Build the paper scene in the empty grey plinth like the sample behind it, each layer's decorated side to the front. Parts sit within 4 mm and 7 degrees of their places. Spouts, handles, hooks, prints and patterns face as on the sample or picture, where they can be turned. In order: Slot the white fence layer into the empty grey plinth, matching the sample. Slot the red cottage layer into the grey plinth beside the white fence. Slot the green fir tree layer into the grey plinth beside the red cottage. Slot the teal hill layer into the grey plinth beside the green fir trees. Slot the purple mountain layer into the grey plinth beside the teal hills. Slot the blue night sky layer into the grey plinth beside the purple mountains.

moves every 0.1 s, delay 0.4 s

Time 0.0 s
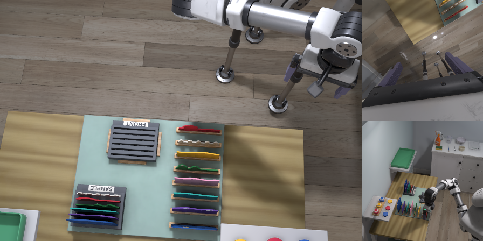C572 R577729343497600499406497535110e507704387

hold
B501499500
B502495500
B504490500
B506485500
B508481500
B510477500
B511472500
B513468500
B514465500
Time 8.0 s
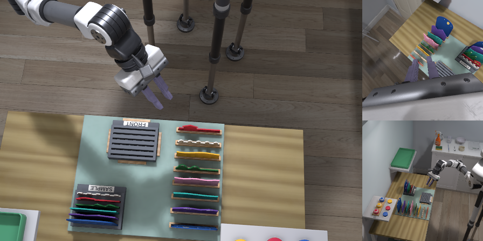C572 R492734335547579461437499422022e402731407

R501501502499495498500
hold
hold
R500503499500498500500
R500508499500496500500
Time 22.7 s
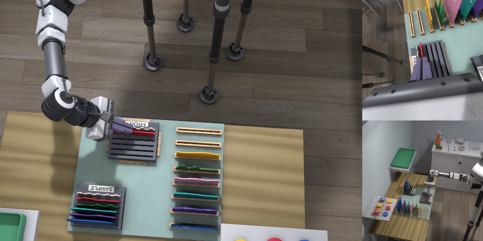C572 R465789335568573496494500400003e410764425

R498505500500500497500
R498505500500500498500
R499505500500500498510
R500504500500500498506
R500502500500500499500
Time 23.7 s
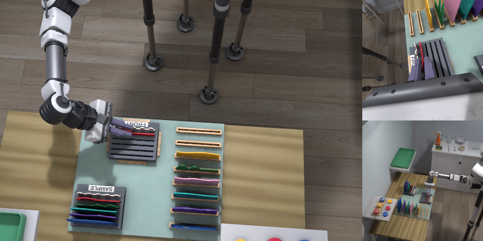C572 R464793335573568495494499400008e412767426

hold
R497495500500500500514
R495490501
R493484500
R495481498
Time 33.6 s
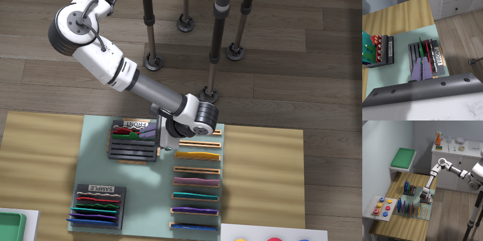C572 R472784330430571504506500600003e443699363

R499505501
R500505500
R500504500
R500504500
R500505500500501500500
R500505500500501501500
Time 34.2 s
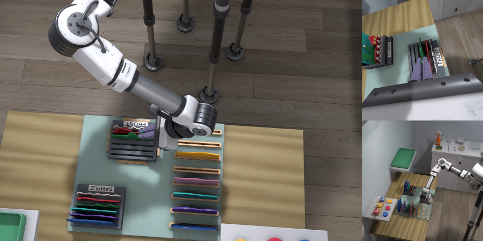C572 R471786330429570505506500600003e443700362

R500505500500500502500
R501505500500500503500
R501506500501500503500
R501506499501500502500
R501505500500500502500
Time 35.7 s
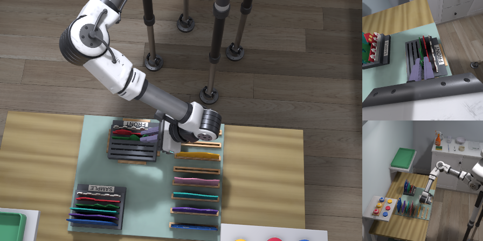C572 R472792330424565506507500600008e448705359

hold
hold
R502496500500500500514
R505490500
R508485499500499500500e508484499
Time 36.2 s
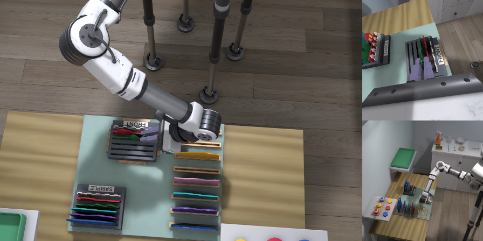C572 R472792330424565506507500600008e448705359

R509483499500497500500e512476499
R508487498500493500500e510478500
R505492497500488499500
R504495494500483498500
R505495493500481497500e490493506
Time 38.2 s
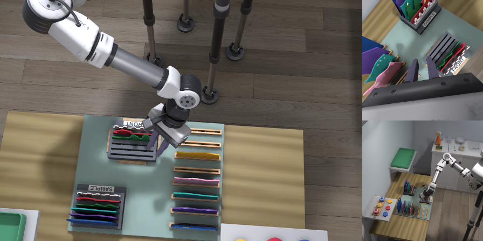C572 R481783318461583460427499568022e429692373

R503499489504480498500
R503499489503480499500
R502499489502480500500
R502499489501480500500
R503499489500480500500e497498504
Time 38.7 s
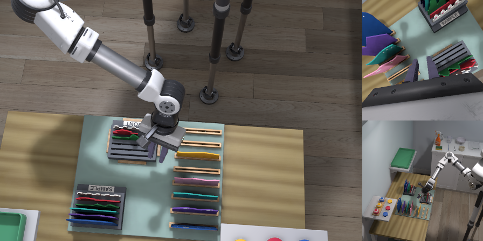C572 R483783312484590459407500537022e423691379

R503499489499480500500
R503499489497480500500
R503499489496480499500
R503499489495480499500
R503499489494480498500
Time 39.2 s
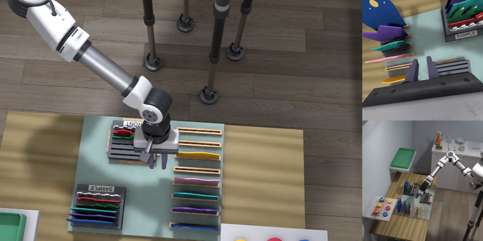C572 R484782307498591459400500505022e420691382

R503499489494481498500
R503499489493481497500
R504499490493481496500
R503499491493482495500
R503499491493482495500
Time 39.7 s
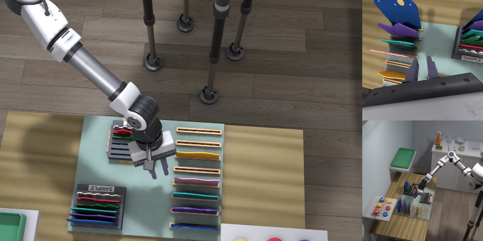C572 R486782301517588455406500465022e417694384

R503499491493481495500
R504499491494481495500
R503500492494481494500
R503500493495481494500
R503500494495481494500
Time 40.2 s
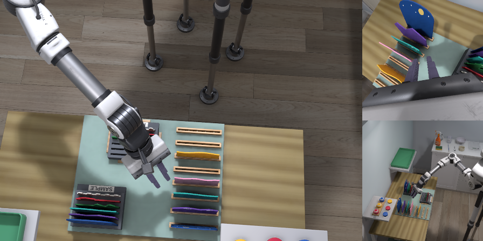C572 R488781295538580454423500437022e412702388

R505500495496481494500
R505501496497481494500
R505501496498480495500
R505502497498480496500
R506502499498480497500
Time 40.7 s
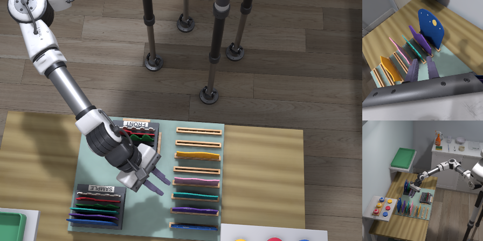C572 R490781291560571464448500415022e410724390

R506503501499483498500
R505503501500487499500
R505504501500492500500
R505504500
hold
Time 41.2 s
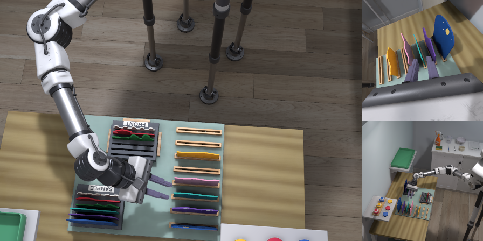C572 R492781289576564485481500402022e418737383

R501501500
hold
hold
R504503499
R508507499
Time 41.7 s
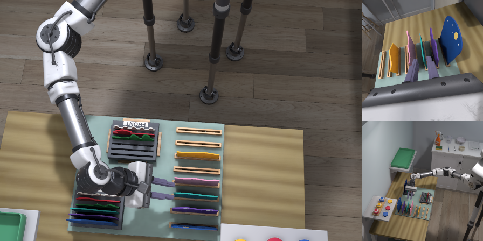C572 R495783290577563495494500400022e423738379

R513512498
R516514498500500500490
R514512499
R510508500
R505504500
hold
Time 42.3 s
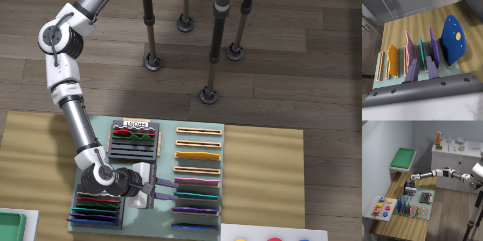C572 R498785289577563495494500400022e425739378

hold
R499500500500500500488
hold
hold
hold
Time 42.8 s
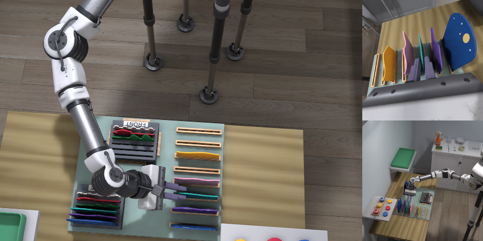C572 R503789289577563495494500400012e427741376

hold
hold
hold
hold
hold
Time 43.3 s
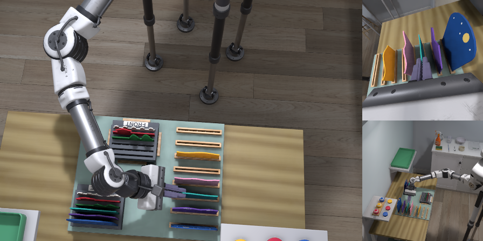C572 R502789289577563495494500400003e427741377

hold
hold
R500495500
R500489500
R498480502
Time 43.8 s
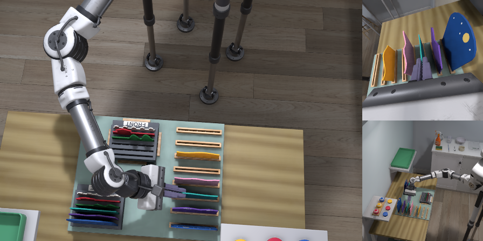C572 R502789289577563495494500400003e427741377

R494472505
R488463508
R482457511
R475458516
R470464520500500501500
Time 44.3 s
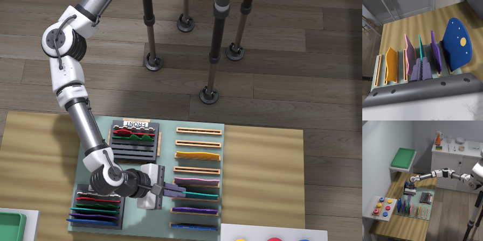C572 R502785289577563495494500400003e426739377

R465477527
R462489532501499501500
R461502536501499501500e475500538
R461511537e477502540
R462518536500500502500e480507541
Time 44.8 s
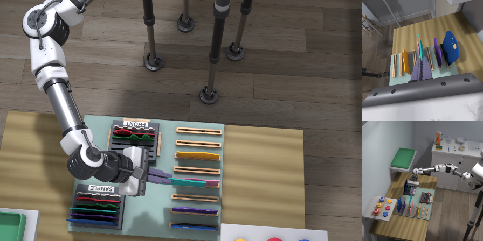C572 R491765296577564495493499400003e415730384

R464521533e485510536
R468521529501499502500
R473519525501499502500
R480517519500500502500
R486515514
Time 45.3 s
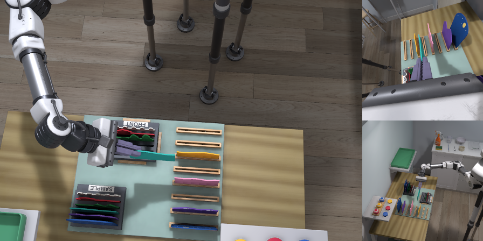C572 R472766314575566495494500400003e403730404

R492513508
R496510503
R499506501
R500502500500500501500
hold
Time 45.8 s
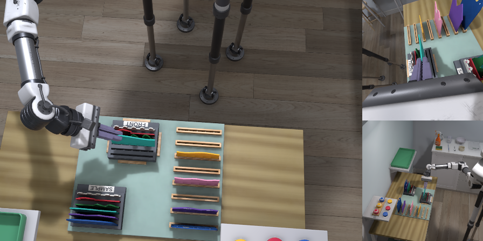C572 R459776326574568495494500400003e399734418

hold
hold
hold
R500502500
R500505500501500500500
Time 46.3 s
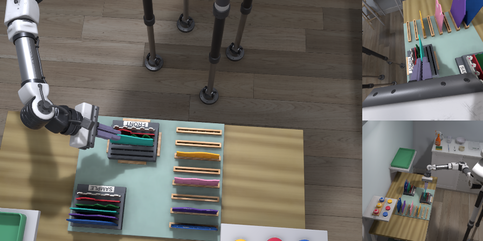C572 R458779327573568495494500400003e399735419

R500507500
R500506500
R500505500
R500504500
R500504500500500499500
R500505500500500498500
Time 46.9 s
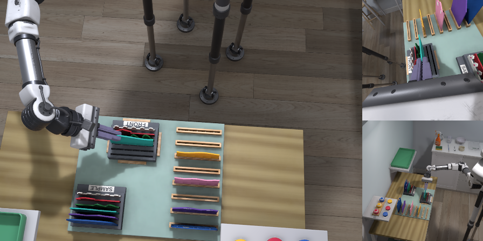C572 R458781327573568496494501400003e399736418

R499505500500500497500
R498505501499500497500
R498505502
R498505503499500498500
R499504502499500498500
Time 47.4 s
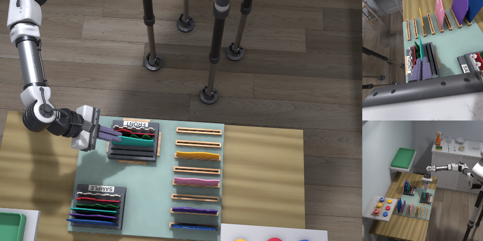C572 R458783327574567496494501400003e399737418

R499504502499500498510
R499503501499500499504
hold
hold
hold
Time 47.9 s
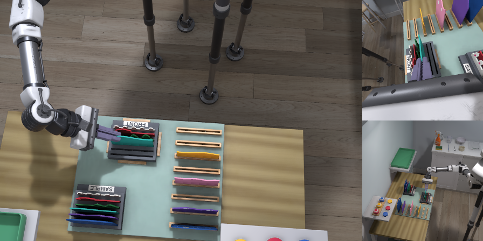C572 R457785328577564495494499400003e400741420

hold
hold
hold
R500500500500500500506
hold
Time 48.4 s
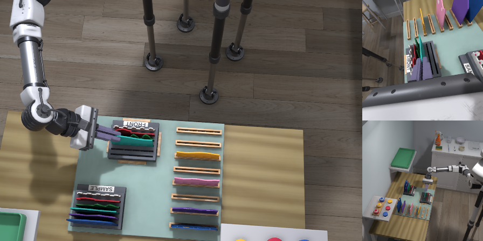C572 R457786328577563494494498400004e400742421

hold
hold
hold
hold
hold
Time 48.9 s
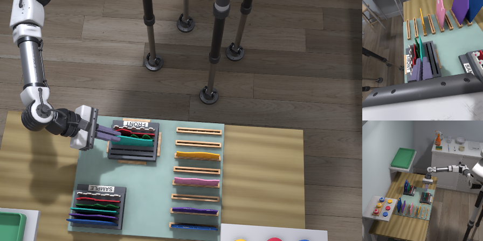C572 R457786328577563494494498400004e400742421

hold
hold
hold
hold
hold
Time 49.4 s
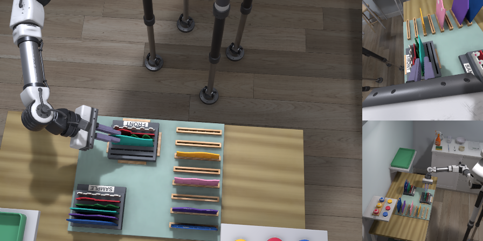C572 R457786328577563494494498400010e400742421

hold
hold
hold
hold
hold
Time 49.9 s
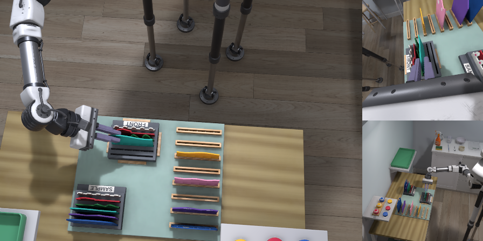C572 R457786328577563494494498400010e400742421

hold
hold
R498496500500500500512
R496491500
R494486500
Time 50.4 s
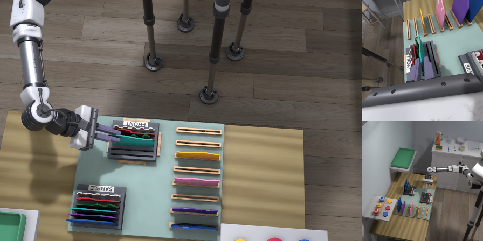C572 R457786328577563494494498400010e400742421

R495485497
R504486486
R516489474501500499500
R527492465
R532495460
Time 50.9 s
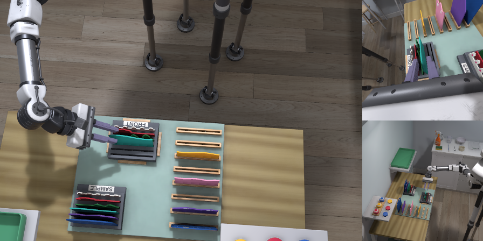C572 R455782328577563494494498400022e399740421

R535498458
R535499457
R536500457
R536501458500501499500
R535502460
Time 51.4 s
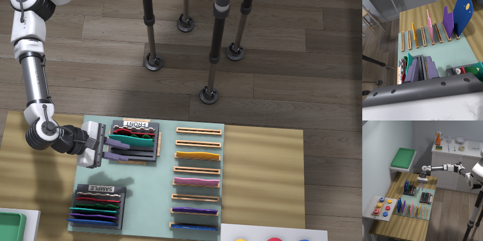C572 R466777312578563495494499400022e404738407

R533502463
R530503467500500500500
R527503473
R522505480
R518506486
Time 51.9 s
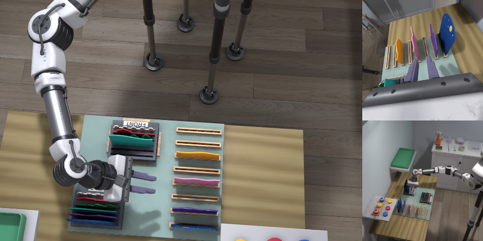C572 R484778291578562495494500400022e418737384

R513506492
R509505497
R504503500
hold
hold
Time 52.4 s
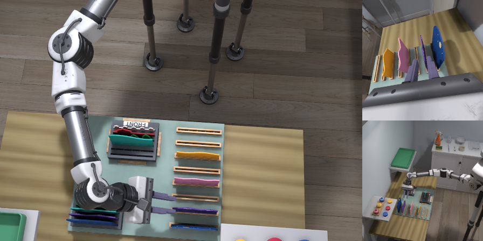C572 R497780279578562495494500400022e432736371

hold
R503503499
R507506499
R512510499
R514511499500500500490
R512510499
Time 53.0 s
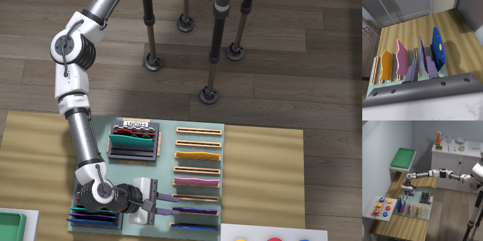C572 R498781279578562495494500400022e433737370

R508507499e503499499
R504503500
R502500500
hold
R500500500500500500488
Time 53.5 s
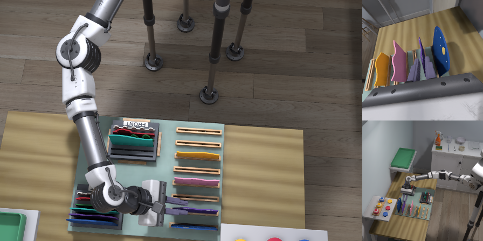C572 R504785279578562495494500400013e436739369

hold
hold
hold
hold
R500495500
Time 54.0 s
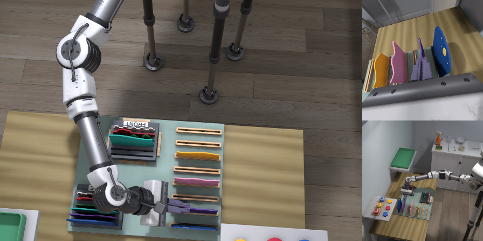C572 R505786279578562495494500400003e436738368

R500490500500501500500
R500488499500503500500
R499490499500506500500
R498492499500512501500
R497493500500517501500
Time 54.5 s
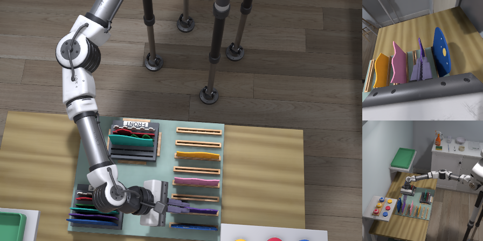C572 R505785279578562495494500400003e436738368

R495493501501519502500
R494493503501519503500
R494494504502519504500
R493494505502520505500
R492494506503519505500
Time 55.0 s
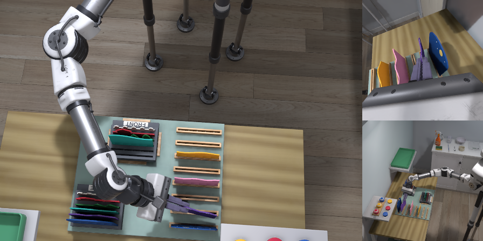C572 R504780278575563480474500403003e428735373

R492495507503519505500
R492496508504519505500
R492496509505519505500
R492496509506519504500
R492496509506519504500
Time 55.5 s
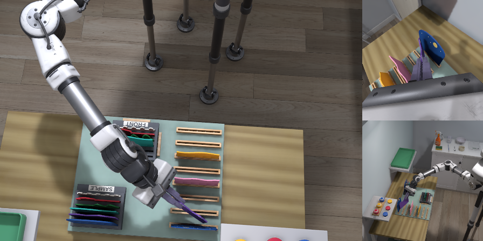C572 R500777281559570459443500418003e418721380

R491497510506520504500e512467499
R491496511506520504500e505484501
R490497511506520503500e498497503
R490497511506520502500e498500502
R490498511505520501500
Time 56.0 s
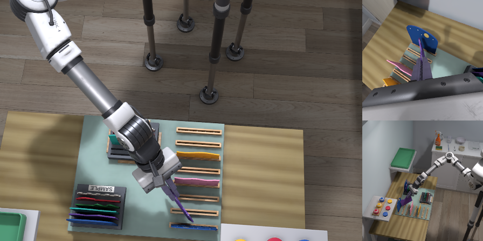C572 R496775286536578449419500442003e422694379

R490497512505520501500
R490498512504520501500e499502500
R490498513504520500500e497507500
R489499513503520500500e499502500
R489499513502520500500
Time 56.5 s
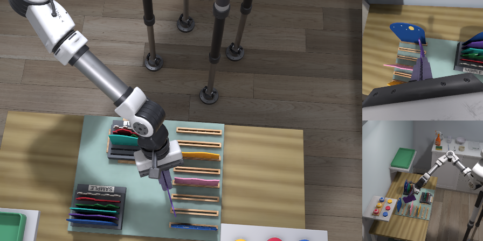C572 R490774292514584448403500474003e423689380

R490498513500520500500
R490499513499520500500
R490499512499520501500
R490499513498520501500e501505497
R490499512497520501500e498513497
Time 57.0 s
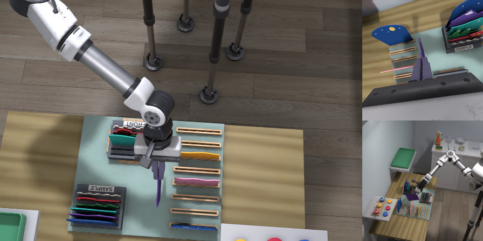C572 R485773299495587451400500510003e422689381

R489500513497520502500e501511495
R490500512496520503500e504503494
R491499512496519503500e509499492
R491500512496519503500
R490500512496519504500
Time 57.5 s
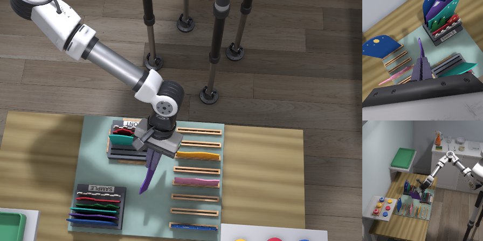C572 R480772305476585452410500544003e423690380

R491501512496519505500
R492500512496519505500
R493500511497520505500
R492501511497520505500e517498488
R493502511498519505500e518497488
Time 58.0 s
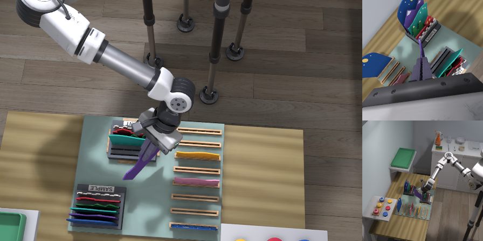C572 R474772311455579458431500572003e426691376

R494500510498519505500
R494501510499519505500
R494503509499520504500
R495504508499520503500e517500490
R497504507500519503500e517496491
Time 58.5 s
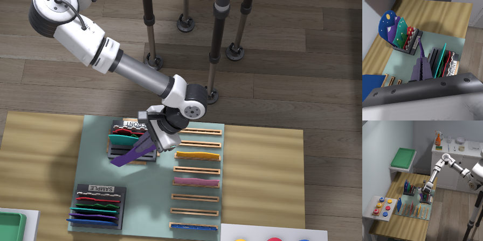C572 R470772317436572473460499592003e434691370

R498503506500518502500e514501492
R499506505500515500500e510503494
R499506503500510500500e509498496
R500505501500505500500e508496497
Re504497499
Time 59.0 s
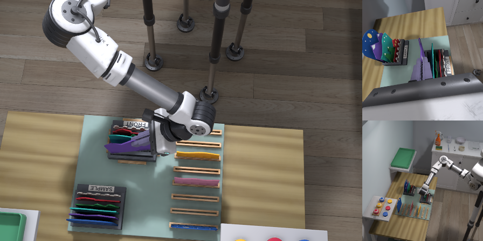C572 R468774322426567496494499600003e441693365

hold
hold
hold
R500501500
R499503499500499501500
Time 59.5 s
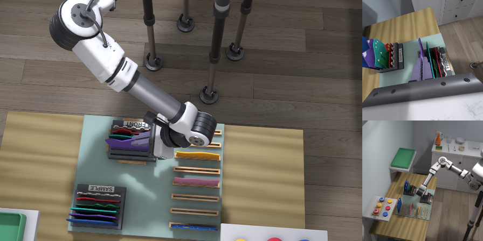C572 R468776323426567506507499600003e446693363

R499504499
R499504500
R500505501
R500505501
R500505500
R500505500500500501500
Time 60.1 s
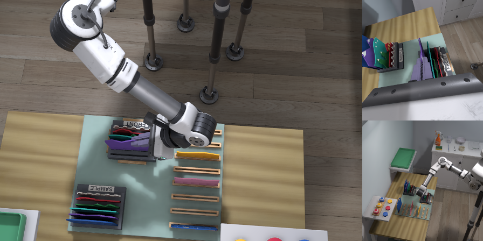C572 R468777322425566505506499600003e446693362

R501505500
R502504500500500502500
R502504500500500503500
R502504501500500503500
R502505502499500502500
